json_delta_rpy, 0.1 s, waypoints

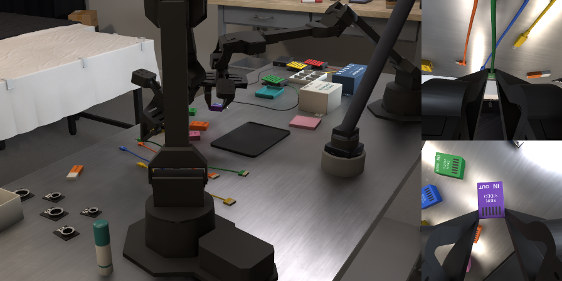R 429 -18 50, 28 -10 -96, -63 -77 -10, 34. L 390 283 61, 59 22 -78, -32 95 2, 10. Camera -524 988 535, 64 -66 -39, -72 -69 -1

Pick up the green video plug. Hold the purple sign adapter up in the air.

{"right": {"position": {"x": -3.9, "y": -1.8, "z": 6.6}, "rotation": {"roll": 3.0, "pitch": 2.9, "yaw": -7.0}, "grip": 0.37}, "left": {"position": {"x": -5.8, "y": -3.5, "z": 11.0}, "rotation": {"roll": 0.3, "pitch": 0.5, "yaw": -3.7}, "grip": 0.01}}
